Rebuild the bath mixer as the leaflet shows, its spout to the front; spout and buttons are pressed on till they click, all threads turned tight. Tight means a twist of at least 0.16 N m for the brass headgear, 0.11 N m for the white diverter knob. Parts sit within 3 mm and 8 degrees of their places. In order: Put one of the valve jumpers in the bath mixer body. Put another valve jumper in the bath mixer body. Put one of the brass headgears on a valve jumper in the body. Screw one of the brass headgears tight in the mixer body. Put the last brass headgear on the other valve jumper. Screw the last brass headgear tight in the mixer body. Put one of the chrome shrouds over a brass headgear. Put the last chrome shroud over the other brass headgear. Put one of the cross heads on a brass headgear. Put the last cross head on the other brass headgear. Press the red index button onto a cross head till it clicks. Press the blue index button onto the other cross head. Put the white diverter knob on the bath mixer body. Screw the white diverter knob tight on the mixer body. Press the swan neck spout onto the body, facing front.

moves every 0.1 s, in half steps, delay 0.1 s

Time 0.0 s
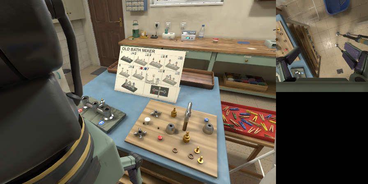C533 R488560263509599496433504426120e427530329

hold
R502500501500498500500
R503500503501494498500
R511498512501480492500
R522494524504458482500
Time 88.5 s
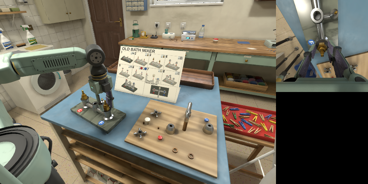C533 R462600375500600500555500583036e381540334

R500498500500440500500
R500500500500464500500
R500500500500482500500
R500500500
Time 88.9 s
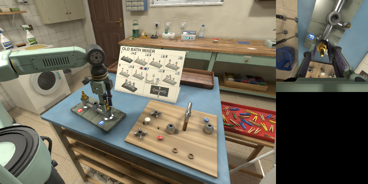C533 R462600376500600500519500598036e382537333

hold
R500500500500500500464
hold
hold
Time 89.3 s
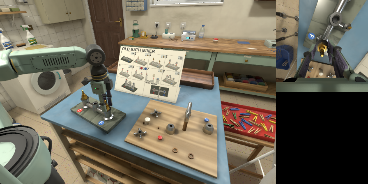C533 R462600375500600500517500598035e382537333

hold
hold
hold
hold
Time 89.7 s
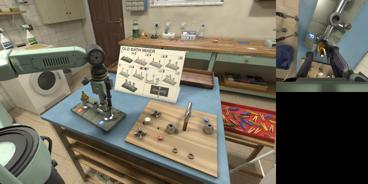C533 R462600376500600500517500598026e382537333

hold
hold
hold
R498500499500522500500
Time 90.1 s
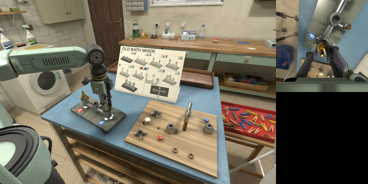C533 R462600376500600500517500598025e382537333

R498500499500548500500
R500500500500576500500
R500500500500598500500
R500500500500606500500
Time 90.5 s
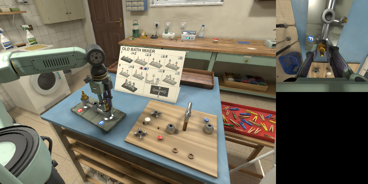C533 R462600376500600500556500583025e381542335

R500500500500610500500e497544516
R500500500500606500500
R500500500500608500500
R500500500500608500500
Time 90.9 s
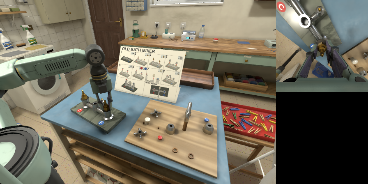C533 R462600375500600500599500517025e380551338

R500500500500606500500e502516507
R500500500500608500500e502498501
R500500500500606500500
R500500500500608500500e501494498
